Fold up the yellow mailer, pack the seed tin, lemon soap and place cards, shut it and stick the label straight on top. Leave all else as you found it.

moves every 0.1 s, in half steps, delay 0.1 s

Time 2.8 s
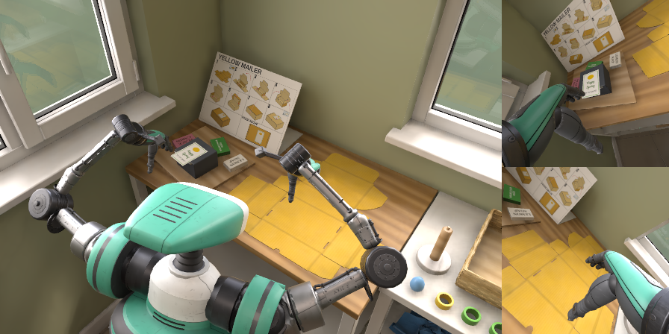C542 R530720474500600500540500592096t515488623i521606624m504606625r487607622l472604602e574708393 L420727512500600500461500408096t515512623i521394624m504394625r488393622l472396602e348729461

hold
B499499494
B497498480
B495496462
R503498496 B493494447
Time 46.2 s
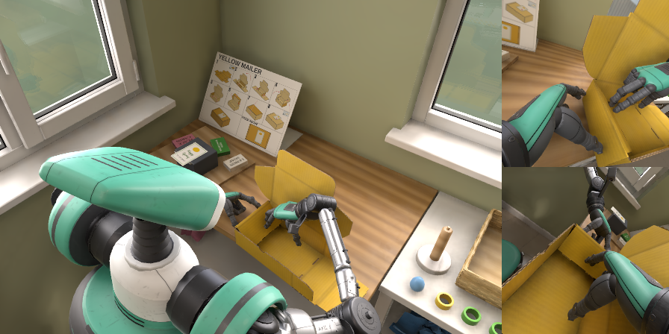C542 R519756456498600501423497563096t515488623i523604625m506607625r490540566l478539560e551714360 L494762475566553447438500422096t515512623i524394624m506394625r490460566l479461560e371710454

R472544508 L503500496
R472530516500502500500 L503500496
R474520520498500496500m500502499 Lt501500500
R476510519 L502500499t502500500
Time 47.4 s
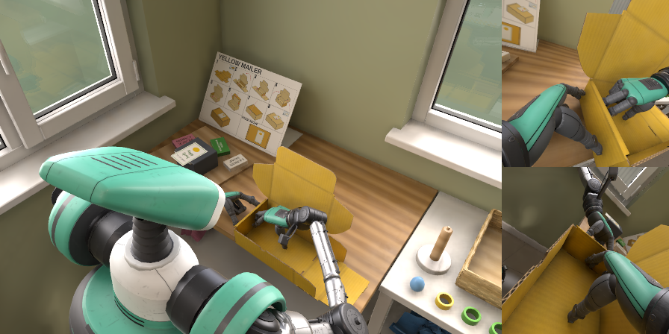C542 R510764462487599511425483564096t515486622i524606624m506602627r490540566l478539560e545721360 L494762476567553448438500421096t514513622i523393624m506394625r490460566l479461560e372710455

R488502506487500484500m501517495 L508496489i503502501
R488508506488500486500m500517495 L508494489t508498501
R488510506489498488500t500499500i500503499m500518495 L508494489t509498501i505503501
R488508506490498489500i500501500m500518494 L508494489t510498501
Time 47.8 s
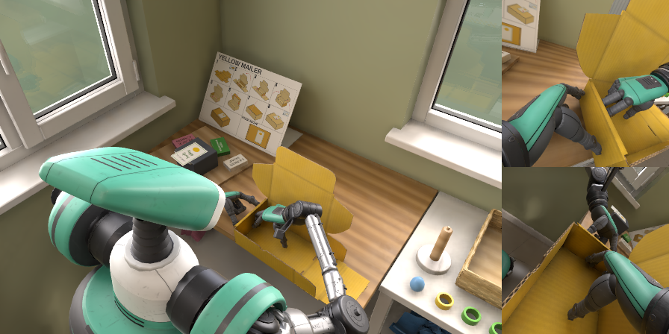C542 R511764462496600504425494566096t515488623i524608623m507603626r490540566l478539560e546718363 L494761476567554448439500421096t512512623i522392624m506394625r490460566l479461560e371709455

R488508504i500499501 L510494488i506504502
Ri500497501m499519494 Li506505502
Lt511498501
Rm499518494 Lt512498501i507505502
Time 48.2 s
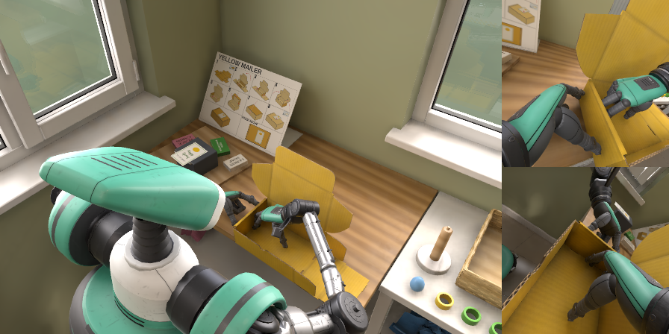C542 R510765462499600502425498566096t515487623i524605624m507605626r490540566l478539560e545717365 L494761476567554448439500421096t512512623i522393624m506394625r490460566l479461560e371709455

R490502503 L510494488i507506502
R500500496m499519494 L502494495
R511492486 L489490506499504498500t511497501i508507502
R524462472496498497500 L470480520505514502500t510497501
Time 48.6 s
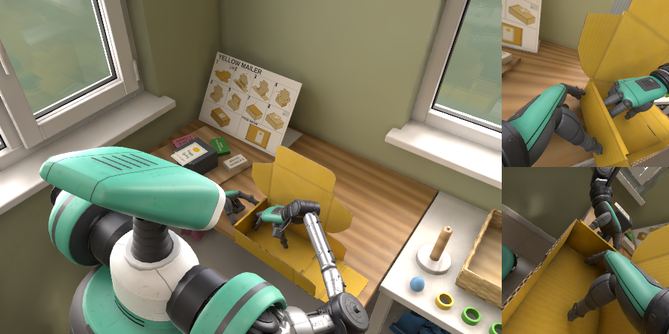C542 R511765461499600502425498566096t515487623i524603625m506612624r490540566l478539560e546718364 L493761476567553448439500421096t516513623i525393624m506394625r490460566l479461560e371709455

R534428465m500507497 L452468534514526509500t503497501e484478504
R539408457m500493502 L447460532521538514500t497501500i498499500e489466513
R537410454496500500500m501486504 L455456521524544517500t493502500i495496499e498466519
R541420449490506503500m500486504 L461456511527548518500t494502499i495496499e506470520
